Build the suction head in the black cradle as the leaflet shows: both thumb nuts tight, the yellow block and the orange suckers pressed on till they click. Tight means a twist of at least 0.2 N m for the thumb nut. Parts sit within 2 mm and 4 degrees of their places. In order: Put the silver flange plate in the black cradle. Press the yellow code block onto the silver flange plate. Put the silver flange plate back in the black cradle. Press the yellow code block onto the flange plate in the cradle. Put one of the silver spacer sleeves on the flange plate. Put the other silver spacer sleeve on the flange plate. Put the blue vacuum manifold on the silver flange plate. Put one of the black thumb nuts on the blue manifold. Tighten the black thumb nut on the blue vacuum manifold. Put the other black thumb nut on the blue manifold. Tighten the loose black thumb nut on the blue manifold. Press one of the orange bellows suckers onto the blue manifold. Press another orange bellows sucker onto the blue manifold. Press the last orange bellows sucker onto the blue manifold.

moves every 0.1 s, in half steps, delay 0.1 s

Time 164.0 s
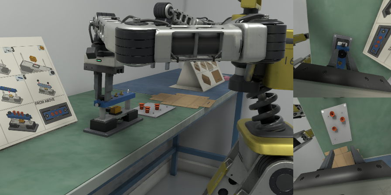C513 R517547578500600500411500546050e565510629 L472561493500600500418500558024e497515426

L500500500500610500500
L500500500500610500500
L500500500500610500500e499492503
L500500500500610500500
L500500500500610500500
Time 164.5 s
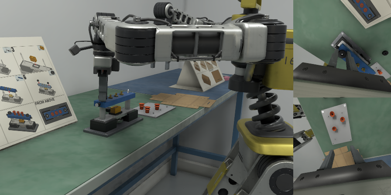C513 R517547578500600500411500546050e565510629 L472562493500600500507500600024e497514426

L500500500500610500500
L500500500500610500500
L500500500500610500500e498492505
L500500500498610501500
L500500500500610500500
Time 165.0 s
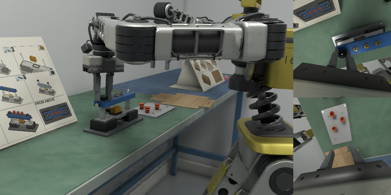C513 R517547578500600500411500546050e565509629 L472562493500600500589500545024e497514426

L500500500500610500500
L500500500500610500500
L500500500500610500500e499496503
L500500500500610500500
L500500500500610500500
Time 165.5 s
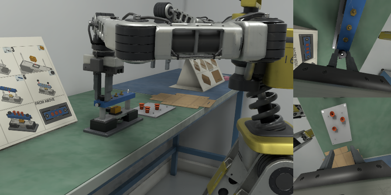C513 R517547578500600500411500546050e565509629 L472562493500600500584500446024e497513426

L500498500500610500500
L500498500500610500500e500494500
L500498500500610500500
L500498500500608500500
L500498500500608500500
